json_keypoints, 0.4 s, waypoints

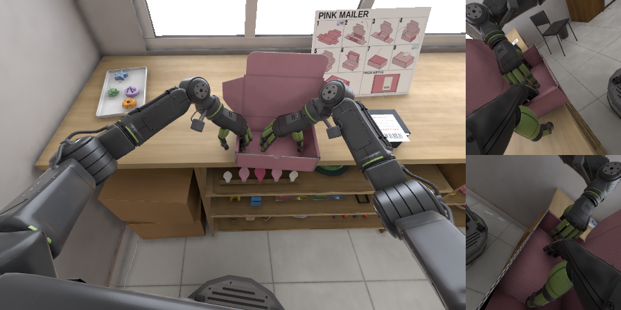R 551 -81 824, -1 0 -100, -8 100 0, 96, tips 15 -11 123, 21 104 125, 4 103 126, -13 103 121, -28 101 104. L 536 69 824, -4 0 -100, -11 99 0, 33, tips 15 -23 125, 21 -70 126, 4 -71 126, -13 -71 122, -27 -72 109. Base. Head 8 53. Camera 98 11 1369, 59 8 -80, 14 -99 0
{"right": {"points": [552.1, -80.3, 944.0, 556.2, -138.5, 824.2, 546.3, -23.0, 823.8], "thumb": [15.2, -10.5, 123.0], "index": [21.2, 104.1, 124.7], "middle": [4.0, 102.6, 125.6], "ring": [-12.7, 103.5, 121.4], "little": [-27.9, 101.5, 103.6]}, "left": {"points": [541.0, 68.9, 944.1, 532.9, 95.0, 824.4, 538.6, 42.7, 824.1], "thumb": [14.8, -23.0, 124.5], "index": [21.2, -70.4, 125.8], "middle": [4.2, -70.9, 125.7], "ring": [-12.6, -71.0, 122.0], "little": [-27.3, -71.6, 108.8]}, "base": [0.0, 0.0, 0.000], "head": [0.141, 0.924]}

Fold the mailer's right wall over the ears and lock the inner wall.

{"right": {"points": [552.1, -76.1, 942.6, 556.3, -135.2, 823.3, 546.4, -19.9, 821.9], "thumb": [16.7, -13.7, 121.9], "index": [21.1, 105.8, 124.3], "middle": [4.2, 106.6, 125.6], "ring": [-12.7, 107.2, 121.9], "little": [-27.9, 104.1, 102.5]}, "left": {"points": [540.8, 71.4, 943.9, 533.0, 94.8, 823.9, 538.3, 45.1, 824.2], "thumb": [14.8, -24.0, 124.5], "index": [21.3, -69.6, 125.7], "middle": [3.7, -69.2, 125.0], "ring": [-12.5, -69.7, 121.9], "little": [-27.3, -71.4, 108.8]}, "head": [0.143, 0.922]}
